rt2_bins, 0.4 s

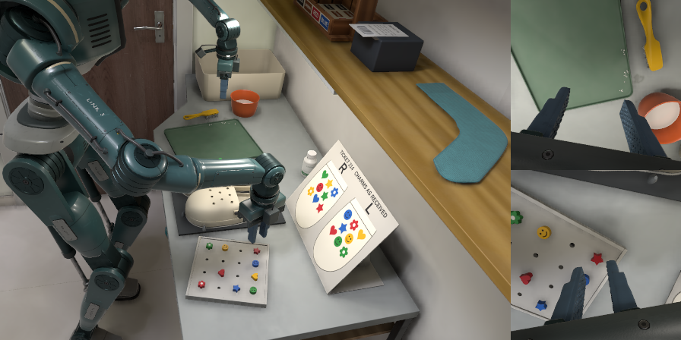R 525 -219 76, 0 0 -100, 77 64 0, 26. L 389 336 181, 0 1 -100, 0 100 1, 60. Base. Camera 453 -982 868, 5 79 -61, 99 2 10

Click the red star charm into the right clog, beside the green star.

0 130 126 111 128 128 127 195 128 128 128 128 128 128 116 128 128 128
